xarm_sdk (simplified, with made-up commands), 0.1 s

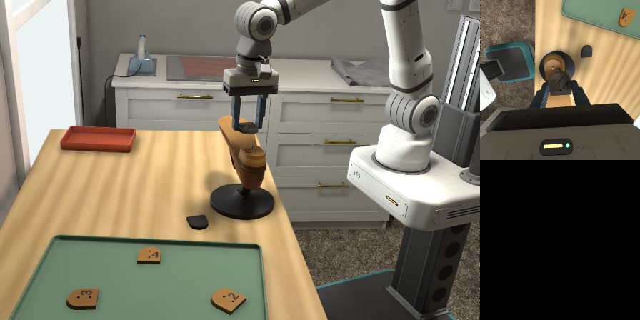R 582 55 220, 0 0 -100, 100 -7 0, 44. Base. Camera 1071 1039 653, -39 -81 -43, -91 41 7
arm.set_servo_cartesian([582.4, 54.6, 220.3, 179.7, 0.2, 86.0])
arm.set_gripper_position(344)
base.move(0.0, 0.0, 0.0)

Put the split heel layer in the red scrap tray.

arm.set_servo_cartesian([581.9, 54.7, 220.4, 179.7, 0.2, 86.0])
arm.set_gripper_position(286)
base.move(3.6, 0.0, 0.0)
